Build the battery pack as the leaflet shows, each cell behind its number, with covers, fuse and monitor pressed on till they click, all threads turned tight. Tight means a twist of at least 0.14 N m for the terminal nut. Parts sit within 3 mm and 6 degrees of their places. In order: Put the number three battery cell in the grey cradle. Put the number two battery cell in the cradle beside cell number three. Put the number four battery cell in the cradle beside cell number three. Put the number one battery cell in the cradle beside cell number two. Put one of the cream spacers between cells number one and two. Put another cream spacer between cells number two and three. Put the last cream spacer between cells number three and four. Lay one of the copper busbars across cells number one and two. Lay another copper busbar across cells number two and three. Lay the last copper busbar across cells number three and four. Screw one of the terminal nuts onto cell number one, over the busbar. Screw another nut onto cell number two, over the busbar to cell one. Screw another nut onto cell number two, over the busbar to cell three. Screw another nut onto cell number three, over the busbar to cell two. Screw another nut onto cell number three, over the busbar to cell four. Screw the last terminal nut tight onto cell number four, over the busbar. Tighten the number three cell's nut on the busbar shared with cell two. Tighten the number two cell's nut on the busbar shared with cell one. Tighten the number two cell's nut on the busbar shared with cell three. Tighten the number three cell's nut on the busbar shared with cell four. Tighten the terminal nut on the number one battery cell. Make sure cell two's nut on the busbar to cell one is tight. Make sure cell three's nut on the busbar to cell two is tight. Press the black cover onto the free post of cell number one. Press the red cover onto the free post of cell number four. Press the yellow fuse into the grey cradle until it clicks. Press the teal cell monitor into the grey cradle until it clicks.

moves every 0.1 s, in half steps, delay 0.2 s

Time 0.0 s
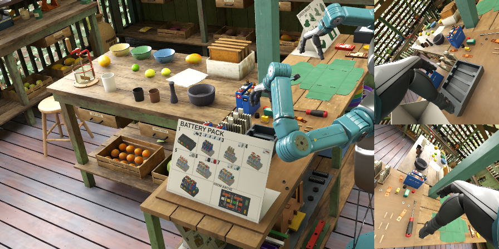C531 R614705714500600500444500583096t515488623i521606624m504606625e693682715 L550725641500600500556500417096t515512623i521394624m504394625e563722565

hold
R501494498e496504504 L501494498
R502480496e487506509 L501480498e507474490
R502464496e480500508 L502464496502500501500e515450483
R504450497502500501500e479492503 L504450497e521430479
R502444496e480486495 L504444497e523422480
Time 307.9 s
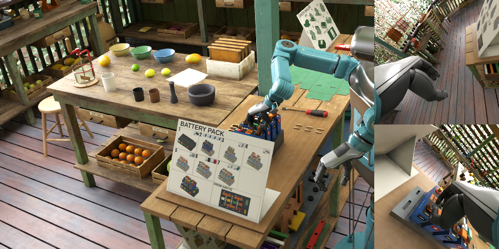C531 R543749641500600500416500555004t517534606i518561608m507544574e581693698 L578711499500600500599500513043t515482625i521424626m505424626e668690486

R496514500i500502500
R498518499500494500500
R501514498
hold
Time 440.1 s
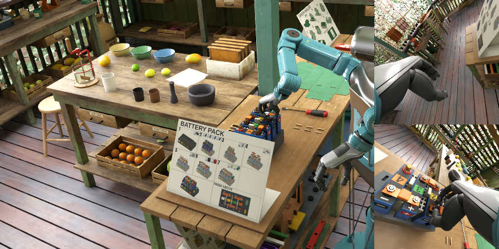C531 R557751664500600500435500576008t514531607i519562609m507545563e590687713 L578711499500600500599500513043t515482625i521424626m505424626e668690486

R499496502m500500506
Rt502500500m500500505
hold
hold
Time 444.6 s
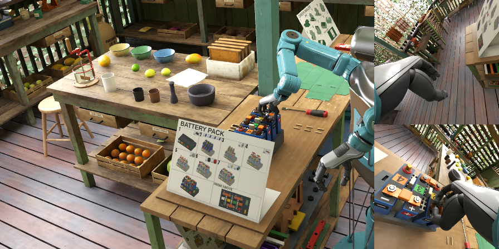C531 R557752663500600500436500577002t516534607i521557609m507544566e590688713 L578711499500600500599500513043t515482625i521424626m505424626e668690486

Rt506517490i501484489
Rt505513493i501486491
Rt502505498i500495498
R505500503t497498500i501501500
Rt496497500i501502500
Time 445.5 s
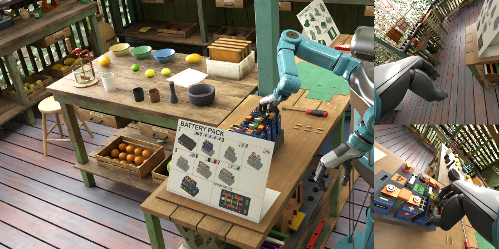C531 R557752664500600500436500577005t516532606i520559608m507544565e590689713 L578711499500600500599500513043t515482625i521424626m505424626e668690486

R500484500t501501500m500500506e508478497
R500488500t501501500i498501499m500500506
Rm499500505
Ri498499500
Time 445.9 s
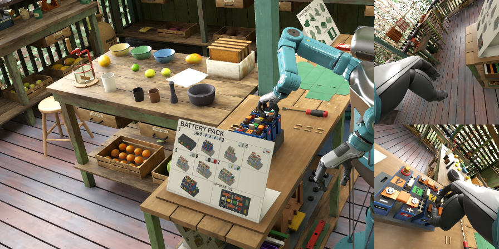C531 R557749664500600500436500577008t517531607i520563609m507544570e591686713 L578711499500600500599500513043t515482625i521424626m505424626e668690486

Ri499500500
Rm500500501
R500500500500490500500
R500500500500474500500
R500500500500454500500
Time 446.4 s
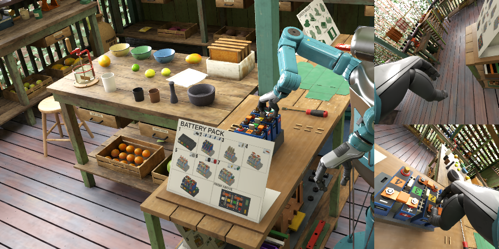C531 R557749664500600500436500577007t517531607i518563608m506543574e591685713 L578711499500600500599500513043t515482625i521424626m505424626e668690486

R500500500500434500500
R500500500500428500500
R500500500500436500500e540514555
R500508500500456500500
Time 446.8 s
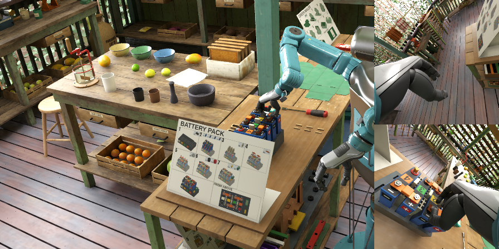C531 R557749664500600500416500554007t517531607i518563608m506543574e595687720 L578711499500600500599500513043t515482625i521424626m505424626e668690486

R500518500500478500500
R500520500498492499500
R500512500
hold
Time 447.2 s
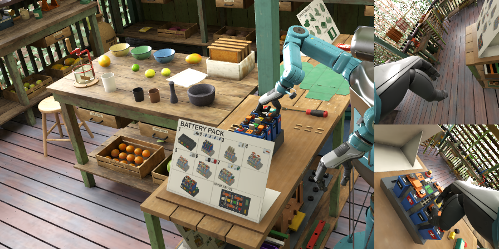C531 R557751664500600501403500523007t517531607i518563608m506543574e600690728 L578711499500600500599500513043t515482625i521424626m505424626e668690486

hold
hold
Rt500505500i500495500
hold
Ri500495500
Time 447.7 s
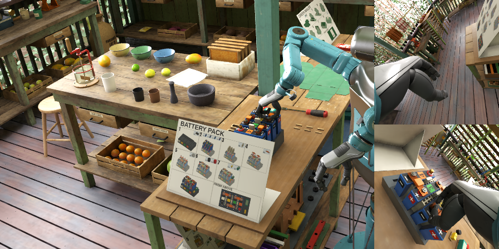C531 R557752664500600500403500522007t517531607i518563608m506543574e600691728 L578711499500600500599500513043t515482625i521424626m505424626e668690486

Rt501498500i501495500
Rt501500498i501497498
Rt501509494i502490493m500500497
Rt502516490i503485489
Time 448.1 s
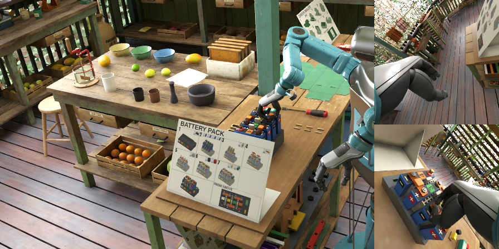C531 R557752664500600500403500523002t517534607i518558609m506543574e600691728 L578711499500600500599500513043t515482625i521424626m505424626e668690486

Rt502519489i504482488m500500497
R500500500500504500500i504481488m500500497
R500500500500512500500t502520488i504481487m500500497
R500502500502518501500m500500497
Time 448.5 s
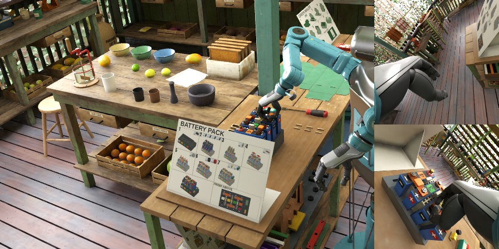C531 R557752664500600500403500523002t518534606i519558608m506544571e600691728 L578711499500600500599500513043t515482625i521424626m505424626e668690486

R500502500500520500500m500500497
R502502501500522500500
R502502501500522500500m500500497
R502502501500520500500
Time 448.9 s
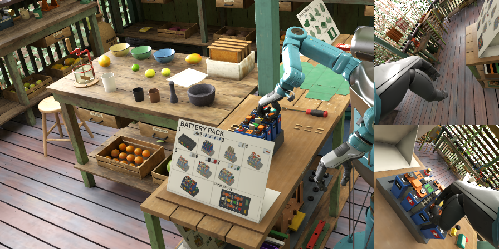C531 R557752664500600500406500533001t517534606i519558608m506544568e598690726 L578711499500600500599500513043t515482625i521424626m505424626e668690486

R502502501500520500500t505520488m500500497
R502502501500522500500
R502502501501522498500
R501502503501522498500m500501499
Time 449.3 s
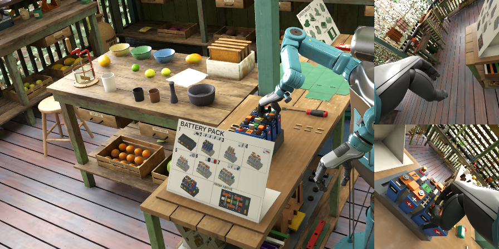C531 R557752663500600500411500546001t515534606i519558608m506544564e595690722 L578711499500600500599500513043t515482625i521424626m505424626e668690486

R501502503500520500500e492488480
R503502504500522500500
R503502504500522500500
R503502504500522500500
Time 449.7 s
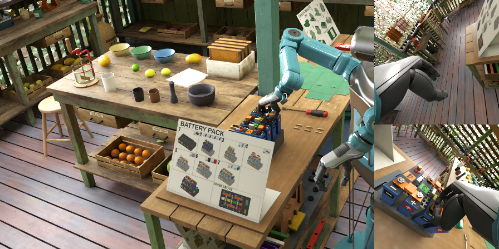C531 R557752663500600500419500559002t514534606i519558608m506545563e593688718 L578711499500600500599500513043t515482625i521424626m505424626e668690486

R503502504502522501500
R503502504500520500500
R504502504501520498500t509520487
R504502504500514500500
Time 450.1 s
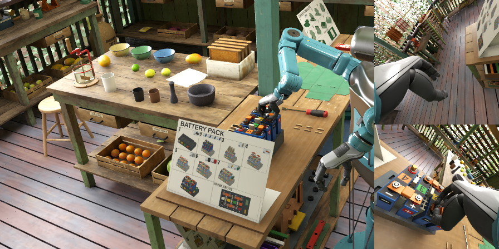C531 R556752663500600500428500570002t513534607i519558608m506545563e591687715 L578711499500600500599500513043t515482625i521424626m505424626e668690486

hold
R505502503500504500500
hold
hold
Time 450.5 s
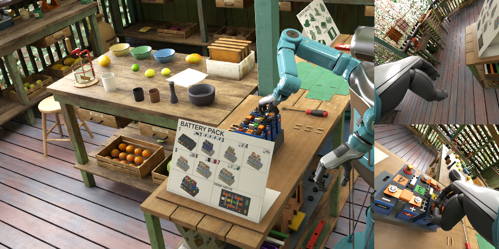C531 R556752663499600500435500576002t514534607i519558608m506545563e590687713 L578711499500600500599500513043t515482625i521424626m505424626e668690486

Rt506516491i502485491
R503500504t502506497i500495497
Rt500499500i500501500
R504500502t500498500
R504496502t500498500i500503500
R502490501t500497500i500503500
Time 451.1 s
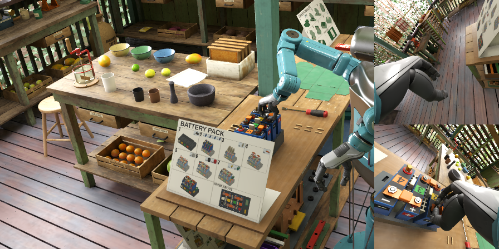C531 R556752663500600500436500577002t514534607i519558608m506545563e590687713 L578711499500600500599500513043t515482625i521424626m505424626e668690486

R500484500i500503500
R500482500t501499500i499503500m500499505
Rt503500500m500498507
Rm500499509
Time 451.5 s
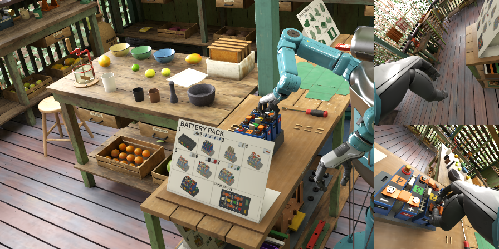C531 R557750664500600500436500577007t514531607i519561608m506545563e590687713 L578711499500600500599500513043t515482625i521424626m505424626e668690486

Rm500500506
Rm500501504
hold
R497490501500498500500
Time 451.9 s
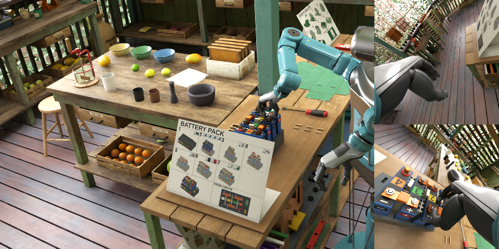C531 R557749664500600500436500577007t517531607i518563608m506543572e591686713 L578711499500600500599500513043t515482625i521424626m505424626e668690486

R494474504500496500500m500500501e511484505
R479462514500490500500e521478517
R457462532500478500500e528490534
R439476546500468500500e531506546
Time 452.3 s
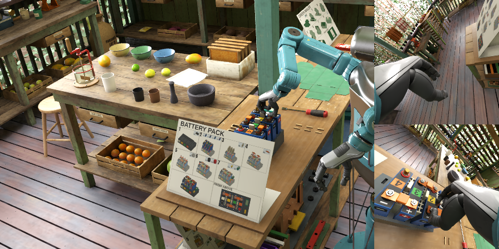C531 R556747664500600500435500576008t517531607i518563608m506544574e591685714 L578711499500600500599500513043t515482625i521424626m505424626e668690486

R430496550500464500500
R442516540502470501500
R465530525502482501500
R486528511500492500500
